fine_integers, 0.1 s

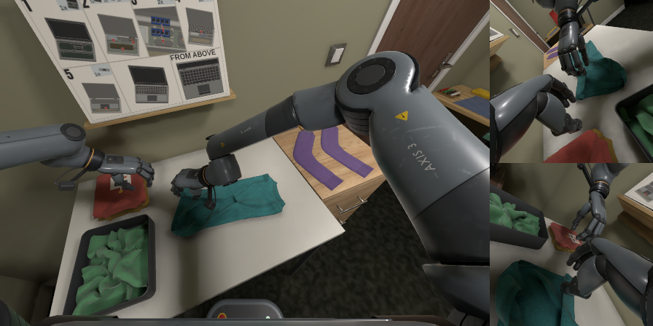R 459 197 102, 8 23 -97, 27 93 24, 36, tips 17 21 124, 26 73 125, 6 74 125, -15 73 121. L 477 352 132, 1 -3 -100, -40 92 -3, 36, tips 17 -21 124, 26 -73 125, 6 -73 125, -15 -73 121. Base. Head 0 49. Camera 128 1 639, 66 0 -75, 0 -100 0
45864,19711,10189,4349,30390,3726,3586,1701,2085,12401,2588,7284,12482,560,7357,12506,-1493,7322,12096,47745,35246,13249,-6408,30674,-429,3564,1694,-2085,12381,2590,-7293,12459,560,-7306,12465,-1494,-7334,12106,0,0,0,2,8494

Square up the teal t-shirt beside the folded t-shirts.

44506,18554,10473,3688,30623,3332,3595,1712,2087,12406,2595,7343,12508,560,7364,12502,-1504,7292,12094,48890,33254,12393,-5941,30749,-270,3557,1704,-2078,12386,2609,-7291,12461,560,-7273,12487,-1511,-7323,12107,0,0,-3,8,8495
